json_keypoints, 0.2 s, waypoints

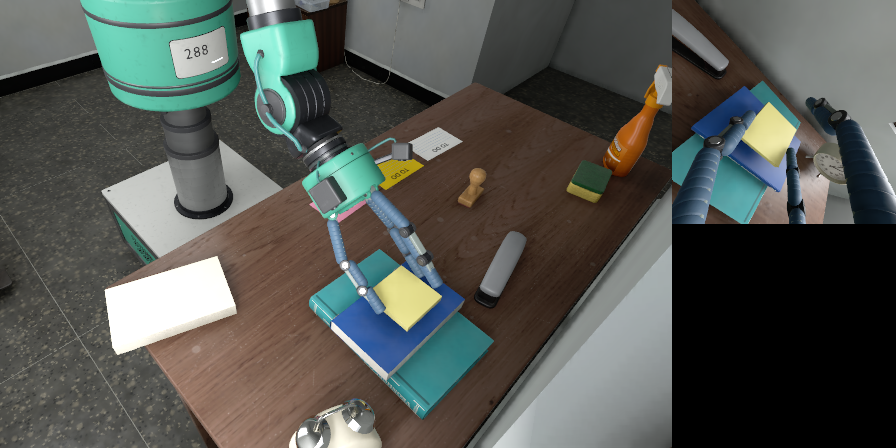R 916 -154 121, 81 0 -58, 58 0 81, 89. Camera 1091 -500 606, -48 51 -71, 70 71 5
{"arm": {"points": [818.1, -154.6, 190.7, 884.2, -154.5, 76.8, 947.3, -154.4, 165.0]}}

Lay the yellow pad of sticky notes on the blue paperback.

{"arm": {"points": [816.9, -153.9, 169.8, 886.4, -153.8, 60.7, 942.5, -153.7, 139.1]}}
